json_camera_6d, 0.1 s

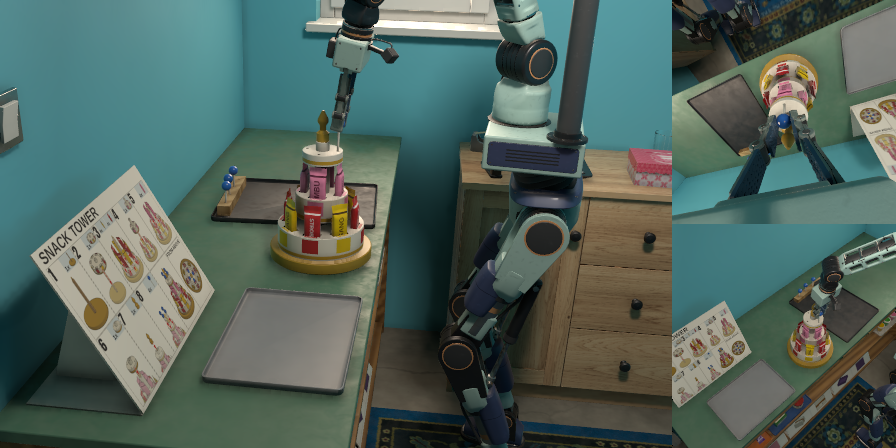R 8 -222 1667, -18 85 49, -23 45 -86, 22. Base. Camera 1518, 2 -92 -39
{"arm": {"position": [0.008, -0.222, 1.667], "rotation": [0.956, 0.270, -0.116, -0.232, 0.450, -0.862], "gripper": 0.022}, "base": [0.000, 0.000, 0.000]}

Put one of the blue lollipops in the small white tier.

{"arm": {"position": [0.008, -0.217, 1.669], "rotation": [0.956, 0.270, -0.116, -0.232, 0.450, -0.862], "gripper": 0.018}, "base": [0.000, 0.000, 0.000]}
